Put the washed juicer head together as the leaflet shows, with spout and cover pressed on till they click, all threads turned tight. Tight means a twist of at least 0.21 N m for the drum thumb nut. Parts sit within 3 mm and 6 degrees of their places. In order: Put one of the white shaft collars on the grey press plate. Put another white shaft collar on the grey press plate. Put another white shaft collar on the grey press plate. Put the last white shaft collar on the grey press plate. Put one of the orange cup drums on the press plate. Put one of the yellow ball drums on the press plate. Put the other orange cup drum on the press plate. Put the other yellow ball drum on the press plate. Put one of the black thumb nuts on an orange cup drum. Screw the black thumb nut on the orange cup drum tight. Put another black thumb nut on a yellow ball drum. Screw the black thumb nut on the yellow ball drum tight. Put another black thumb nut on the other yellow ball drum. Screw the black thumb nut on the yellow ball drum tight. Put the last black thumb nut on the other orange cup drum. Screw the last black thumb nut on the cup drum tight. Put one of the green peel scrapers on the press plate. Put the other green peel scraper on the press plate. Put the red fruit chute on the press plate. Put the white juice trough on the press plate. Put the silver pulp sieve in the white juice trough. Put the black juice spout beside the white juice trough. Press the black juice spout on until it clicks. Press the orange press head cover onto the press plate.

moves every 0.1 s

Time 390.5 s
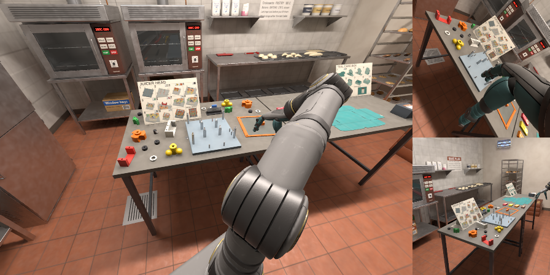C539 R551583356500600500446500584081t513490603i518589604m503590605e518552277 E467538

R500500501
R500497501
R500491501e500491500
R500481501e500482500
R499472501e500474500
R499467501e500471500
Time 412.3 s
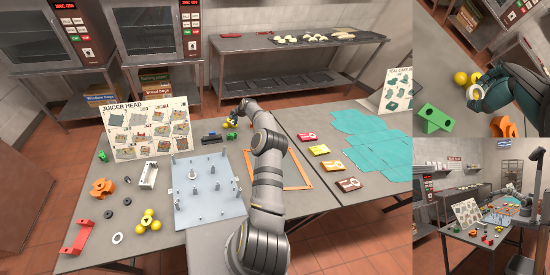C547 R544658428500600500480500598030t513516604i518558605m503559605e549593327 E488547

R571478476
R568478472
R564479469
R555481471
R543485475
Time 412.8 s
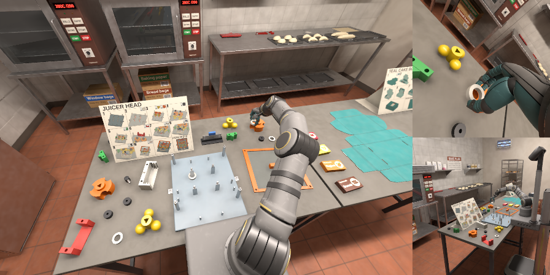C547 R570649418500600500480500598030t513516604i518558605m503559605e562585318 E488547

R527490484
R514495491
hold
hold
hold
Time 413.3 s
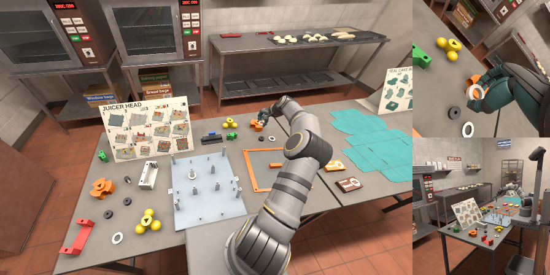C547 R577647414500600500480500598030t513516604i518558605m503559605e566583315 E488547

hold
B499502500
B494507500
B488514500
B481521500
B475528500
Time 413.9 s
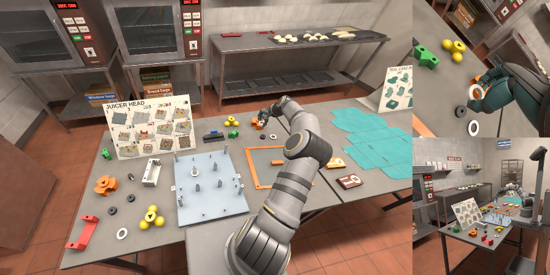C547 R577647414500600499480501598030t513516604i518558605m503559605e565583314 E488547

B470535500
B465541500
B461546500
B458549499
B455552499
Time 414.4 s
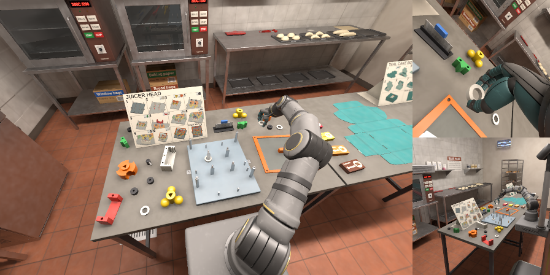C547 R577647414500600500480500598030t513516604i518558605m503559605e566583315 E488547

B453553500
B453554500
B454554500
B455553500
B457550500
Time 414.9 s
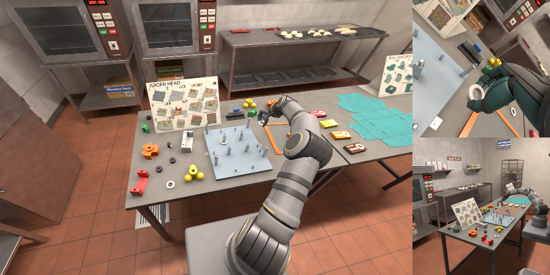C547 R577647414500600500480500598030t513516604i518558605m503559605e566583315 E488547

B460546499
B464541499
B469536500
B475530500
B480523500
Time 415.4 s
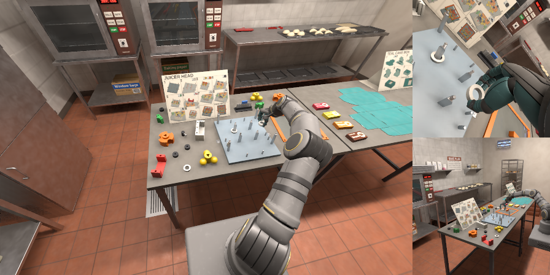C547 R577647414500600500480500598030t513516604i518558605m503559605e566583315 E488547

B486515500
B493508500
hold
hold
hold
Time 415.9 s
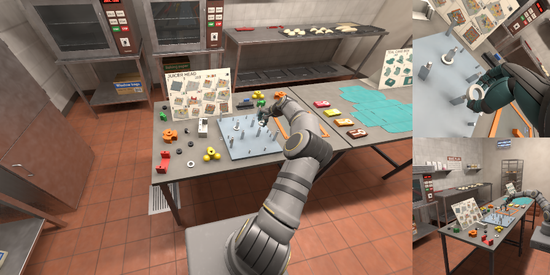C547 R577647414500600500480500598030t513516604i518558605m503559605e566583315 E488547

hold
R499501500
R498508501501500500500
R497515502
R498515501502500499500
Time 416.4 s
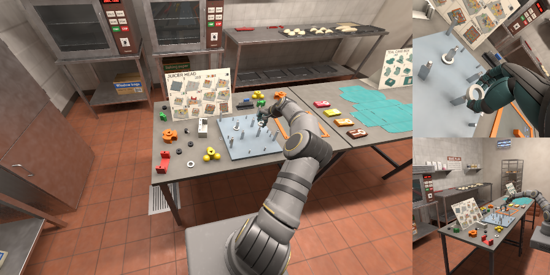C547 R576649414500600500480500598030t513516604i518558605m503559605e566584315 E488547

hold
hold
R500501500500500500500
hold
hold
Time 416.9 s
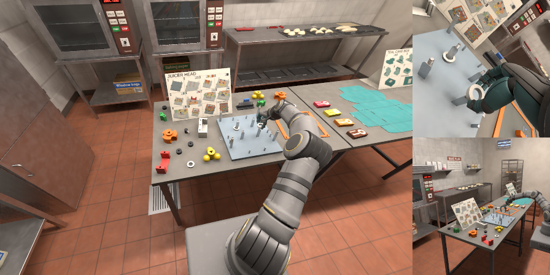C547 R576652414501600501480499598030t513516604i518558605m503559605e566584315 E488547

R499501500
R499503500
R499508500
R500514500
R500518500
R500520500
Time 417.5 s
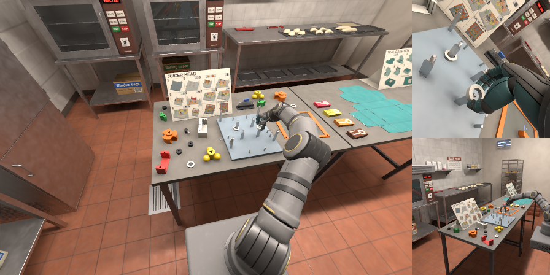C547 R576655414501600501480499598030t513516604i518558605m503559605e567586316 E488547

R500523500
R500527500
R500531500
R500533500
R500530500
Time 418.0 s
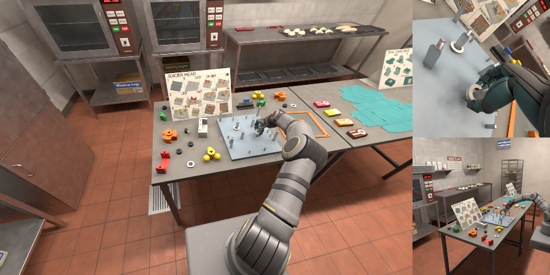C547 R576666414501600501480499598030t513516604i518558605m503559605e568591317 E488547

R500524500
R500514500
hold
hold
hold
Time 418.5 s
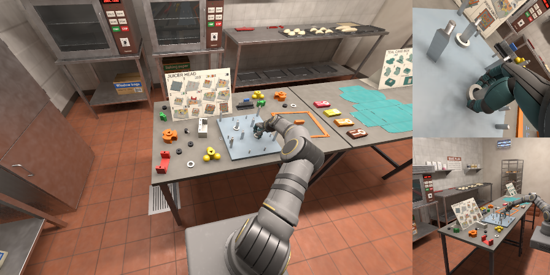C547 R576672414501600501480499598030t513516604i518558605m503559605e568594318 E488547

hold
Rt501506499i500496499m500498499
R500498500t500499500i500499500m500499500
Ri500501500m500501500
R500496500t500499500i500502500m500502500
R500487500t500499500i500503500m500503500
R499474499t500501500i500500499m500501500
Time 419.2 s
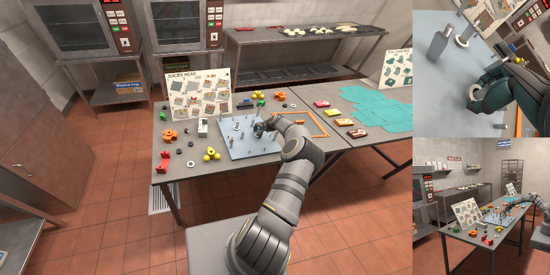C547 R576670414501600501480499598035t513513604i518561605m503562605e568593318 E488547

R495460495500501500500t500495500i500507500m500506500
R488452488500503500500t500492500i500511500m500510500
R475456475500506500500t500494500
R463465463500509500500
R452476454499512501500
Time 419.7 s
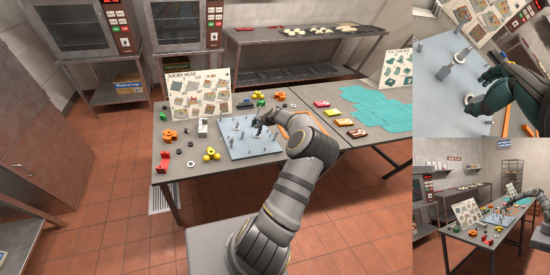C547 R568654407501600502487499599051t513507604i518572605m503571605e564577311 E488547

R446483451499513501500
R442486451499514501500
R441488453499514500500
R439489456499514500500
R439490459499513500500
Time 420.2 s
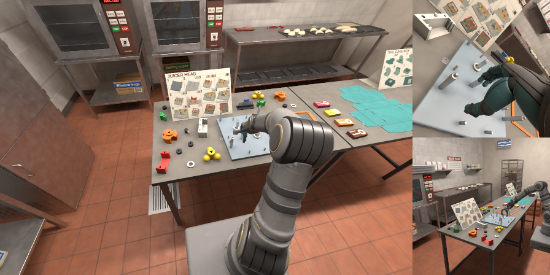C547 R545649389501600501505499600052t513507604i518572605m503572605e544558300 E488547

R437495463500513501500e444482471
R437502466500513501500e450489475
R435511470500513501500
R435518473500513501500
R433522476500513501500
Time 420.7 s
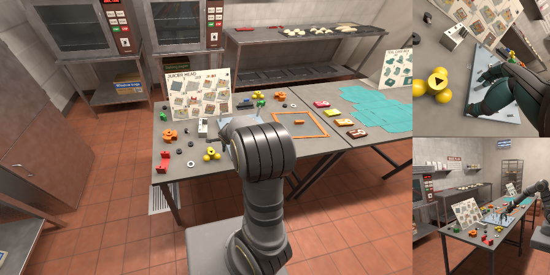C547 R521652376500600500522500597052t513507604i518572605m503572605e523554291 E488547

R432524478500513500500
R431525481500513500500
R430526483500514500500
R429527486500513500500
R430528488500513501500
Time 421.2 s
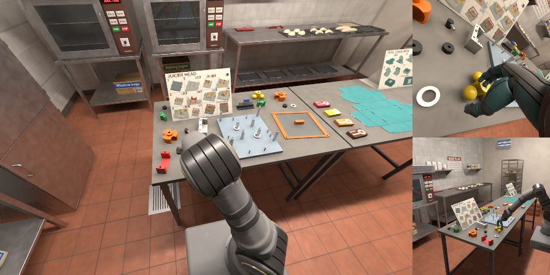C547 R494662369501600500540500592052t513507604i518572605m503572605e502560289 E488547

R442529491500511501500
R458530494500508501500
R476524496
R488515498
hold
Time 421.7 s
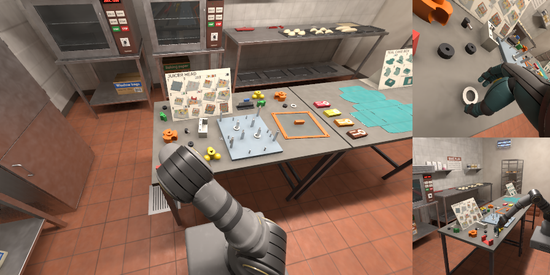C547 R480671367500600500548500588052t513507604i518572605m503572605e491570290 E488547

R500502500500500500500
hold
R501500501
Rt500502500i499499500m500499500
R501503501t500506500i499495500m500495500
R501508500
R501512500t500505500i500495500m500495500
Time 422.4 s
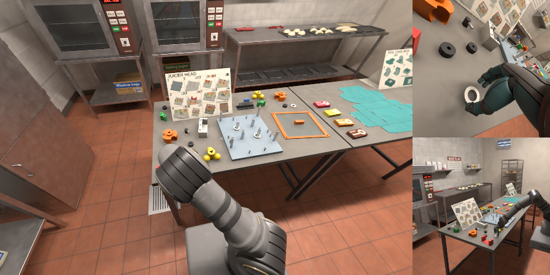C547 R480673367500600500548500588044t513511604i517568605m503568605e490571290 E488547

R501514500t500504500i500495500m500495500
R501511500t500504500i500495500m500495500
R501507500t500504500i500495500m500495500
Rt500504500i500495500m500495500
Rt500504500i500495500m500495500
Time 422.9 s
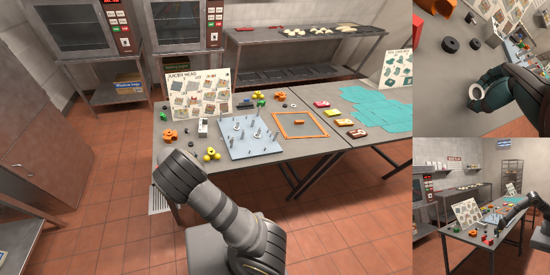C547 R480677367500600500548500588033t513516605i517562605m503562605e488573291 E488547

Rt499500500i500499500m500499500
Rt500505499i500498499
R501500501t500509498i500495499m500499499
Rt501512498i500494499m500497499
R501495501t501510498
